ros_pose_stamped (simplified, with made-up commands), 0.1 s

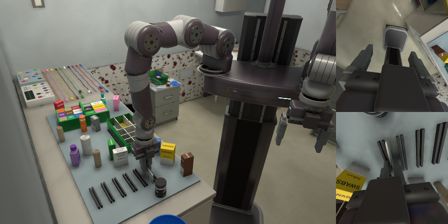R 316 -382 48, 0 0 -100, 73 -68 0, 13. L 336 100 299, 0 0 -100, 0 -100 0, 94. Base. Camera 977 -102 718, -83 -24 -50, -29 96 2
right_pose: {position: {x: 0.3157, y: -0.3817, z: 0.0481}, orientation: {x: 0.918, y: 0.398, z: 0.000, w: 0.000}}
right_gripper: {position: 0.0127}
left_pose: {position: {x: 0.3357, y: 0.0999, z: 0.2987}, orientation: {x: -1.000, y: 0.000, z: 0.001, w: 0.001}}
left_gripper: {position: 0.0940}
base: {forward: 0.0000, left: 0.0000, turn_left: 0.000}

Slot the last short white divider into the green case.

right_pose: {position: {x: 0.3156, y: -0.3820, z: 0.0482}, orientation: {x: 0.918, y: 0.398, z: 0.000, w: -0.001}}
right_gripper: {position: 0.0077}
left_pose: {position: {x: 0.3358, y: 0.0999, z: 0.2986}, orientation: {x: -1.000, y: 0.000, z: 0.001, w: 0.002}}
base: {forward: -0.0001, left: -0.0001, turn_left: 0.000}
